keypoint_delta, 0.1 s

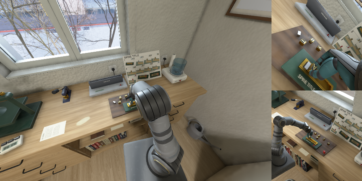R -38 616 456, 7 98 -19, -35 21 91, 9, tips 13 24 104, 13 53 105, 6 38 53. Camera 684, 0 72 69, 100 0 0

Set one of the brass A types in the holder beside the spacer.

R501500493491506523497500507t501512496i502489497m500500500
